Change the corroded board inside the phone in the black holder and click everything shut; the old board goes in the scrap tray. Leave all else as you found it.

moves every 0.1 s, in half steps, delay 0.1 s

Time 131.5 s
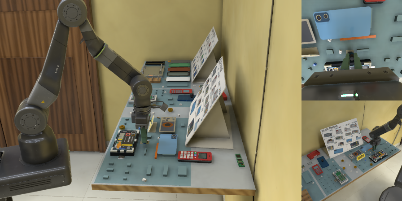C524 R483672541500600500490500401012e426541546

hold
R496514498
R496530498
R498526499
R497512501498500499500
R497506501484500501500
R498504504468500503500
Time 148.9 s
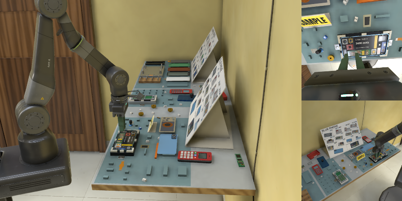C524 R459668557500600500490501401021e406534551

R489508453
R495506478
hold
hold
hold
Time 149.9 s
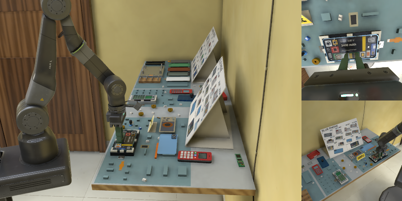C524 R458674549500600500490500401021e411535549

hold
R498502499500500500489
hold
hold
hold
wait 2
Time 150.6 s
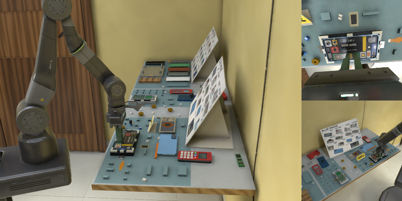C524 R457675549500600500490500401013e412535549

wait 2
R498502499500500500494
R498500499
R498498499
hold
R498496499
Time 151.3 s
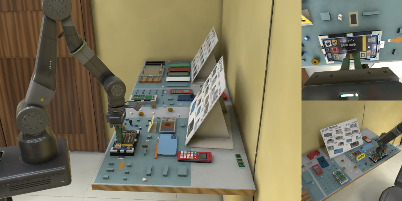C524 R457675549500600500490500401012e412535549

R498492499
R499490497500500500508
R500486496
R505474485
R511466467
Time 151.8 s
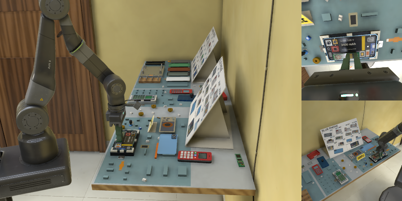C524 R457672548500600500490500401012e410534548

R519472438
R527488413
R532496402
R532498400497500501500
R532500400
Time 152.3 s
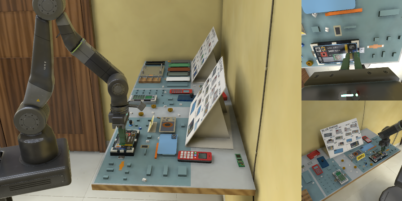C524 R463667531500600501490501401013e409534540

R532500400
R532500400
R532502400
R531516409
R525532421
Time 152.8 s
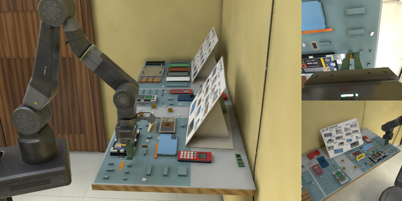C524 R473667504500600501490501401013e419537529

R515540452
R506536481
R500520496
R497506501
hold
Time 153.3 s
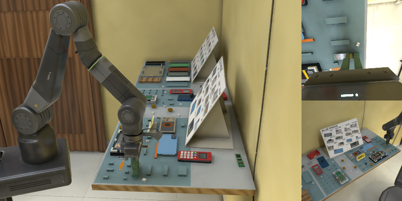C524 R477676492500600500490500401013e429543522

hold
hold
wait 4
R499508502
R498516504
R497516501
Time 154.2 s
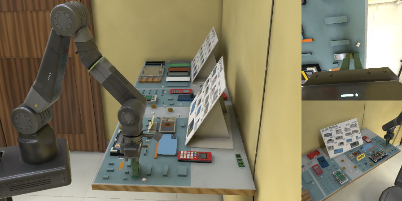C524 R477677492500600500490500401013e430544522

R497508501500500500510
R497504501500500500505
R499500502
hold
hold
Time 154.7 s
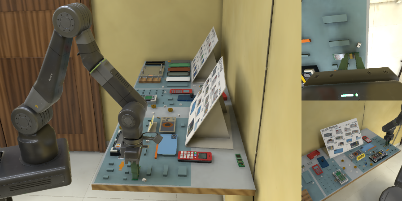C524 R477679493500600500490500401023e432545521

hold
hold
R497492501
R497480501
R502460501500500496497
R513444501499500493500
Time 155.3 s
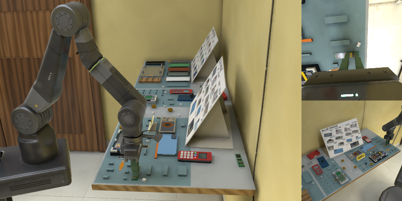C524 R477676493500600500490500400018e430544522

R541442506500500491500
R575452510502498492500
R598472512502498492500
R607490512501498494500
R611498513500498491500
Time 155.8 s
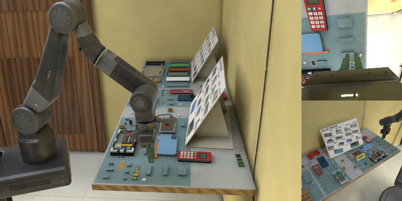C524 R494665495508600501491501400015e428542524

R611498513500500491500
R609498512500500491500
R609500512500498491500
R609498512501498489500
R609496512502500490500
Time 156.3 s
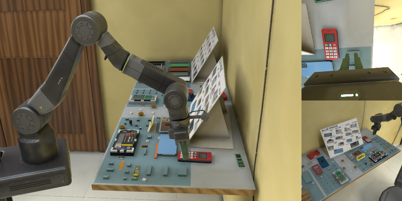C524 R525665498514599501492502400015e444553525

R609496512502500490500
R609498512500498491500
R608498514500498491500
R608500514500500491500
R602514512501500489500
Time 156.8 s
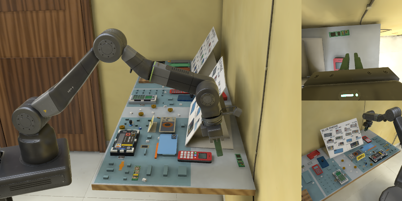C524 R555665502522598502493503400015e459568526

R590530510501498489500
R557538506500498491500
R523536504500498491500
R504520502
hold
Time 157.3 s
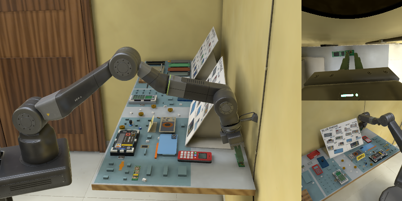C524 R572673504529596502495504400015e471585527

hold
R497498501
R499500502
R508512512
R516524523
R512524517
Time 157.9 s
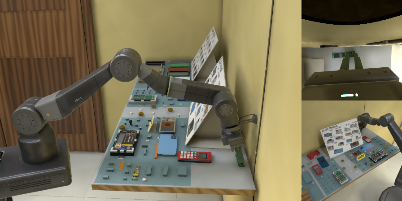C524 R573675505529596503495504400015e472586527

R502512505
R497502501
R497500501
hold
R497498501501500498485
